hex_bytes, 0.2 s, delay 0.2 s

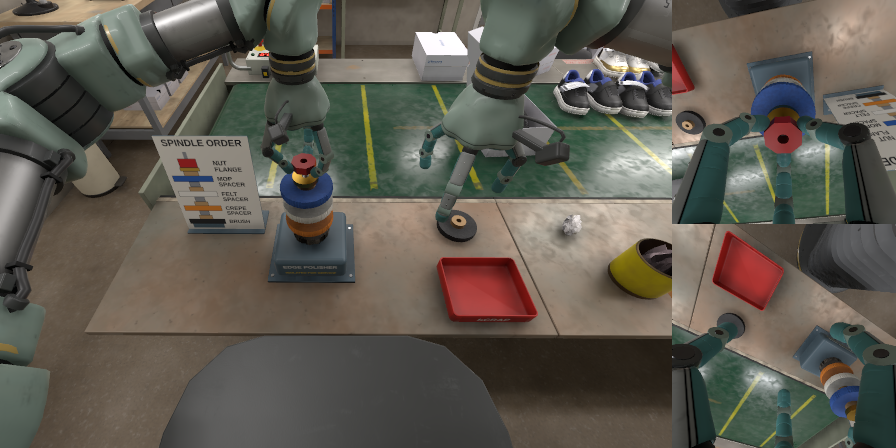R 181 303 327, 0 100 0, -100 0 -1, 114, tips 0 -65 146, 56 33 146, -56 33 146. L -57 323 405, 0 100 0, -94 0 -34, 36, tips 0 25 145, 23 -14 146, -23 -13 145. Base. Head 0 50. Camera 1383, 0 77 64, 100 0 0

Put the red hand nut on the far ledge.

8008008008008008003248008008008008008008008008007F9801794800800800D9380083A83583A7DB8467C57EA841800800800800800
